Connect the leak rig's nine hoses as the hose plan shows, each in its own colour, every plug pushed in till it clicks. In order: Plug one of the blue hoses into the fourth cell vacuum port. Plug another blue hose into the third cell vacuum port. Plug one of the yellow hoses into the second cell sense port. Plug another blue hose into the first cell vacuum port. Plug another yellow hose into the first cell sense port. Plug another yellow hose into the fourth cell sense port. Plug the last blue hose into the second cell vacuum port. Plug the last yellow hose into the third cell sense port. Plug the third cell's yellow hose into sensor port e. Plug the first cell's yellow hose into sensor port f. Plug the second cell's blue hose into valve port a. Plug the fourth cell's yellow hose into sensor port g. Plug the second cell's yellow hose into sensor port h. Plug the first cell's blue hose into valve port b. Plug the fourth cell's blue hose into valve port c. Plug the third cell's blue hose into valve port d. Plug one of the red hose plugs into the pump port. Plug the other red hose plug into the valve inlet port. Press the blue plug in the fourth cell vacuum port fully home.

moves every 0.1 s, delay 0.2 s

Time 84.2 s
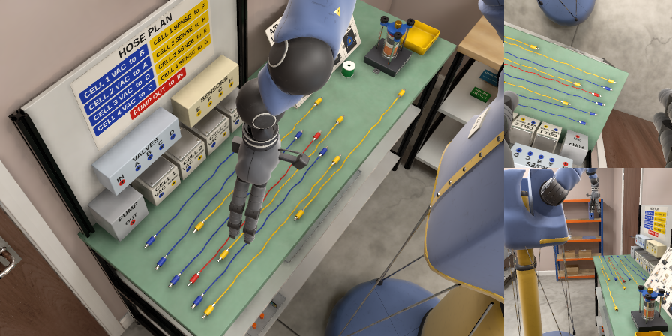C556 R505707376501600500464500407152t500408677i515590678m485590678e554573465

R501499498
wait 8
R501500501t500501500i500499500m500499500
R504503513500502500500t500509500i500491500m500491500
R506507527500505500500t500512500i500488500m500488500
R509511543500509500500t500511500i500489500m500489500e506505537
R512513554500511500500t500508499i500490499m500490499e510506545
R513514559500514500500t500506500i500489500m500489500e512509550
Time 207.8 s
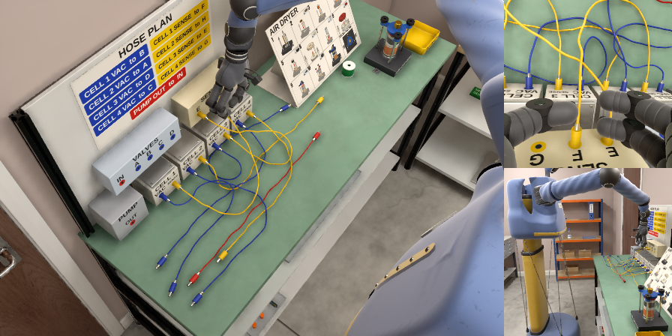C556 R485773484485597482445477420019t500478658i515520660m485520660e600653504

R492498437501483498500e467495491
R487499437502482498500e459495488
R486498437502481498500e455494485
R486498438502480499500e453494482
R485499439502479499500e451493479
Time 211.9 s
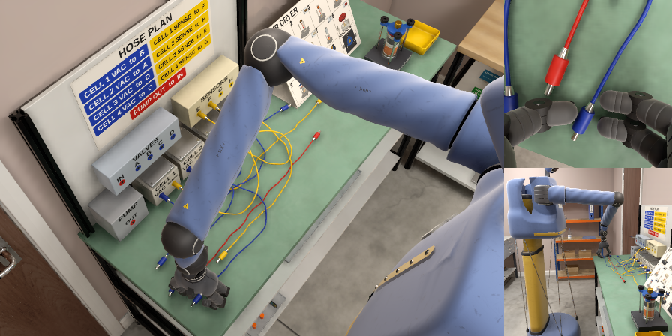C556 R467828366500600500596500474020t500478658i515521660m485521660e512683444

Ri500495500m500495500
Rt500503500i500495500m500495500
Rt500498500i500495500m500501500
Ri500495500m500501500
Ri500495500
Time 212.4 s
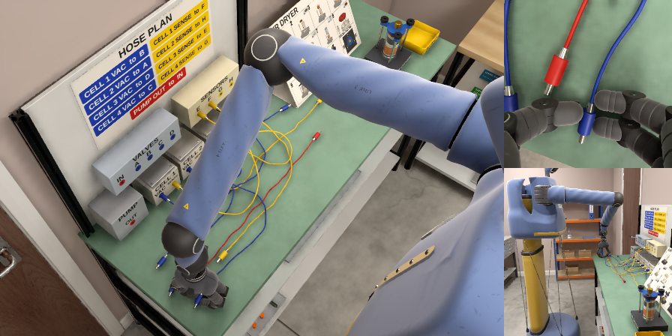C556 R467828366500600500596500474010t500483659i515515660m485516660e512682444

Ri500495500
Ri500495500
Ri500495500
Ri500495500
Rt500502500i500499500m500499500
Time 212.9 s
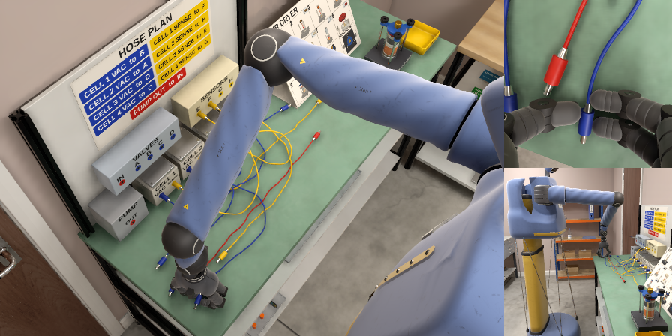C556 R467828365500600500596500474009t500481658i515511660m485516660e512683444

Rt500505498i500498498m500497499
Rt500507497i500496497m500495498
R500499499
R500488499500501501500i500495498
R499473499500503500500
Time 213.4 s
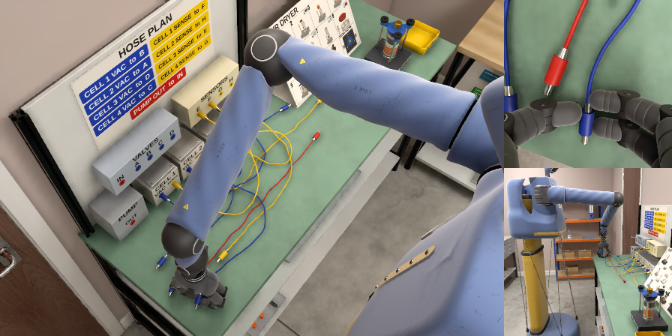C556 R467828366500600500596500474007t500483658i515510659m485515659e512683444

R500456500500511500500
R501445500500519500500t500506498
R500440501500525500500
R499441502500529499500e508469510
R498446505500531499500e509471510
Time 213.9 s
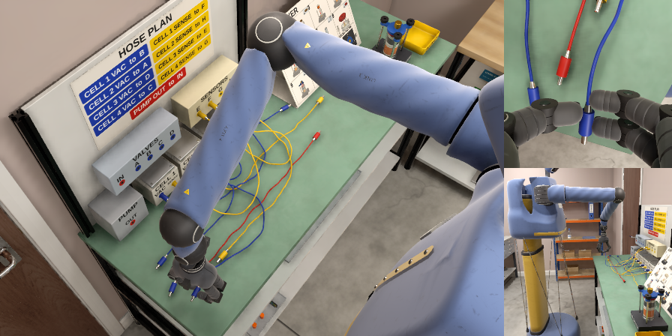C556 R467811366499600500591501459007t500483658i515510660m485515659e515673448

R496449509500531500500e509463507
R493457517500531499500e511461508
R490463525500531499500e514470512
R488473532500530499500e517487518
R487481536500530500500e516485515
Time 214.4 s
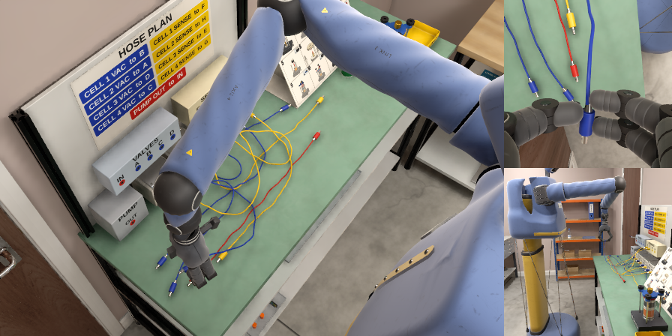C556 R465783371499600500555501416006t500484658i515510660m485515660e520654454

R485488541500531500500e515481512
R484491542500530500500e515490514
R483496543500529500500e514504516
R482500545500530500500e513510516
R478503549500530500500
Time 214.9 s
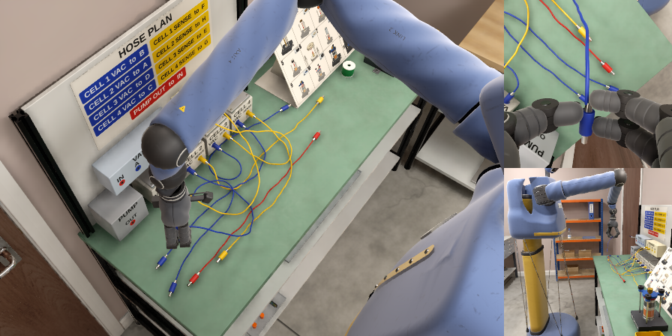C556 R457774392499600500500500400006t500484658i515510660m485515660e529645462

R475505549501529500500
R474509546501525500500
R473511540501519501500
R475512532501511501500e493514496
R477513524e490510492
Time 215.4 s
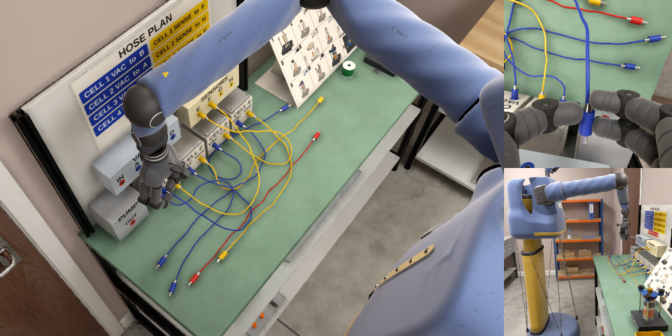C556 R446775416500600500452500412006t500484658i515510660m485515660e534653468

R481510516
R487508510501500501500
R493504504
Rt500504498i500496498m500496499
hold
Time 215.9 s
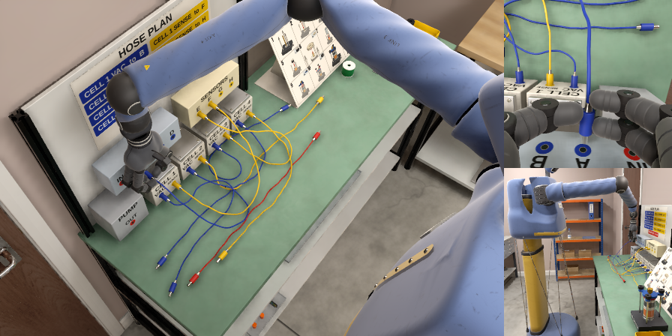C556 R433783432500600500440500420006t500484658i515510660m485515660e530658466

hold
Ri500495498
hold
R500499497
hold
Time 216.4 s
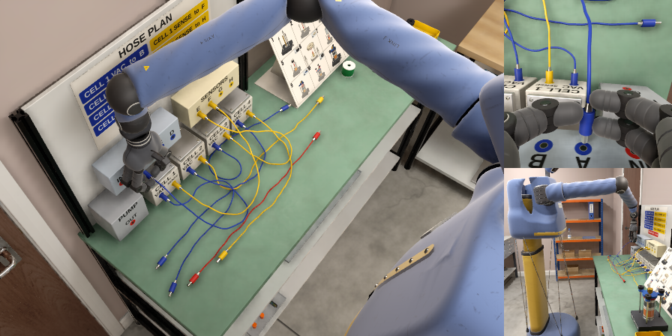C556 R433783432500600500440500420007t500484658i515511660m485515660e530658465

R500499498
hold
hold
R499499502499498499500t500505498i500494497m500495498
R497499505499496498500t500506497m500494497
R496499504i500493497
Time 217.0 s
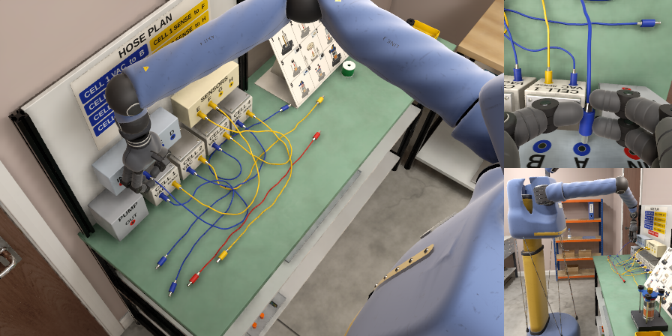C556 R433783432500600500440500420007t500484658i515511661m485515660e530658465

R496499502
R496499502t500507497
R496499502
hold
Ri500493496m500494497
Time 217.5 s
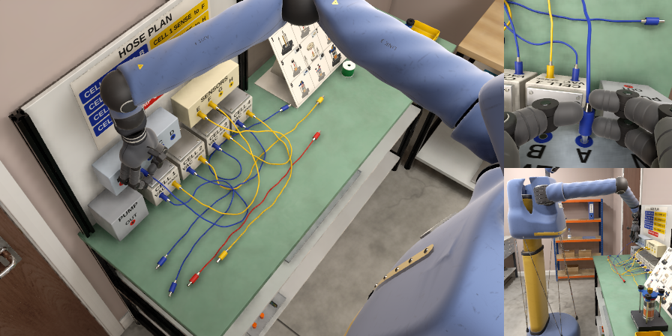C556 R431783434501600499443500418006t500484658i515510661m485515660e528659464

Rt500508496i500492496m500493497
Rt500509495i500491495m500492496
Rt500511494i500490494m500490495
R498498500t500517490i500485491m500486492
R496497502499500499500t500517489i500485490m500485492
R495498503t500517489i500484490
R494498503
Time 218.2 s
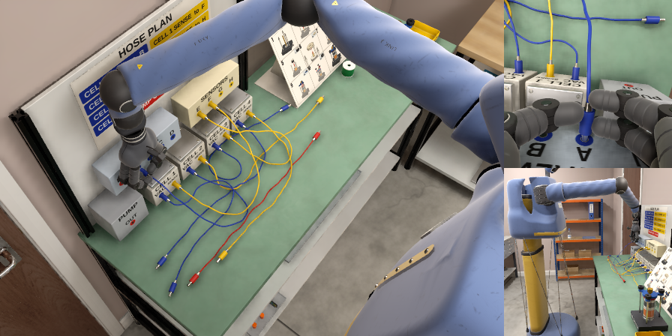C556 R430784435501600499443500418005t500484658i515510661m485514660e528659463

R494498503
R493498504
hold
hold
R497498502
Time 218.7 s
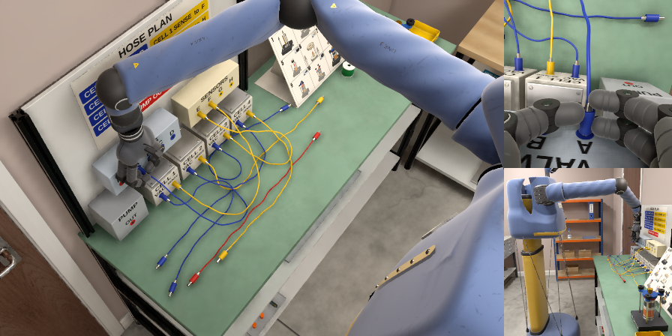C556 R429783436502600498443500418004t500485658i515509660m485514660e526660462

hold
R497498501i500485491
R499498500t500512493i500490494m500490494
R500498499t500502498i500501498m500498498
R500498499t500495500i500509499m500504499
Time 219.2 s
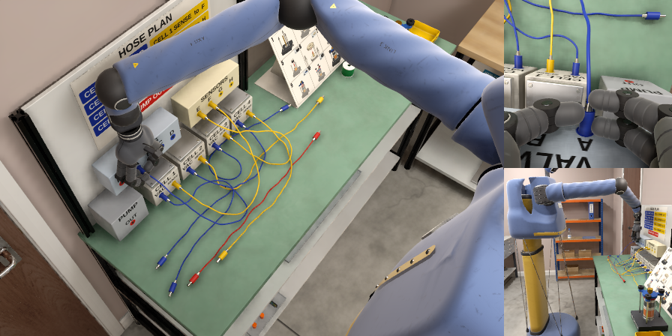C556 R428783436502600498443500418004t500485658i515510661m485514660e526660462

R501496498t500494501i500509499m500505500
R504488495t500494501i500509500m500505500
R510480490500500500500t500497501i500504500
R523476480500497500500i500501500m500501500e511484509
R535479471500493500500t500501500i500499500e515481512
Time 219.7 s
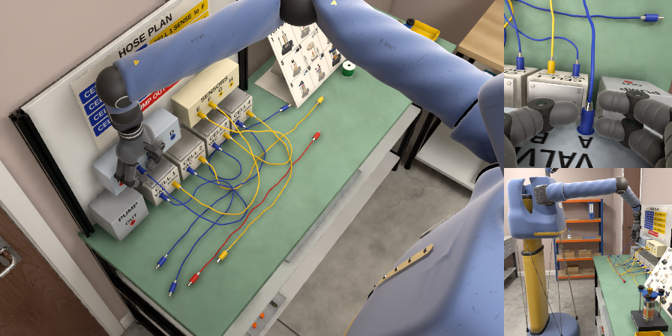C556 R429780435502600498443500418018t500479659i515520660m485520660e527658463

R541484465500485500500m500499500
R543491462500477499500
R540495462500473499500
R537498464500472499500e506487502
R535499467500472499500
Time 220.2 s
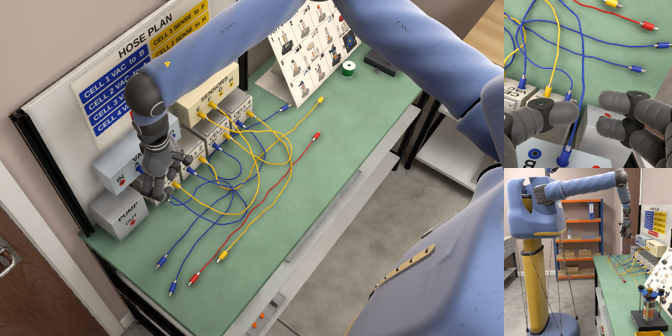C556 R449772419501600500467500406017t500479659i515519660m485520660e536648469

R534499468500471499500
R533503469499471499500
R531507470499471499500
R528514472500472499500e496500497
R525521474500472500500e492506494
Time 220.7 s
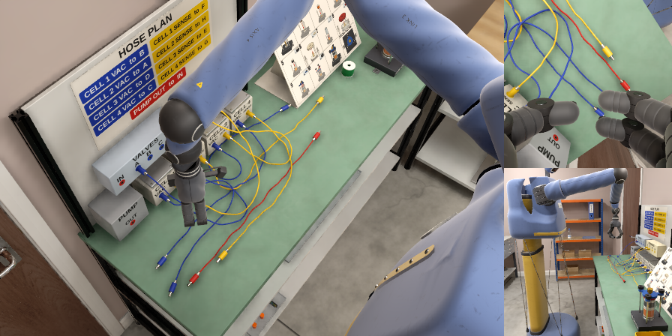C556 R468773403501600501520501402017t500479659i515519660m485519660e539642470

R520531479499471500500e492515497
R515539486499472500500e491521497
R509544492500474500500
R504546495500476500500
R501542498499479500500
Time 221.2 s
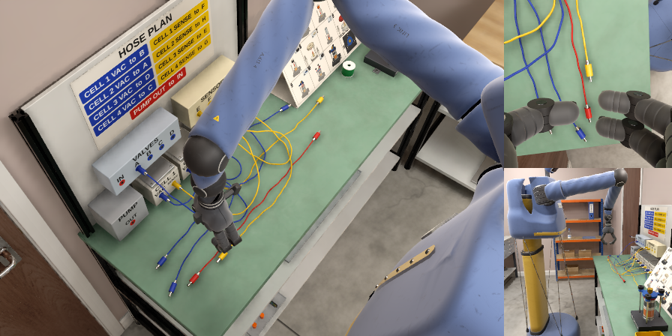C556 R479789392500600501567500426017t500479659i515519660m485519660e534646467

R501535499500484501500
R501528499500490501500
R500522498500494501500e497515499
R500511498
R500502499
